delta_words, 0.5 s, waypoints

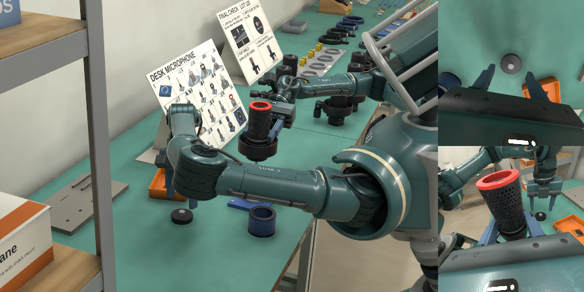R 117 609 1351, -41 25 -88, -91 0 42, 53. L -65 736 1250, 0 100 0, -74 0 67, 66. Base. Camera 795, 1 43 90, 100 -3 0

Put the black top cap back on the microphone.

R down 9 away 1 close 10 L left 1 down 43 near 1 tipaway 0 B500500500
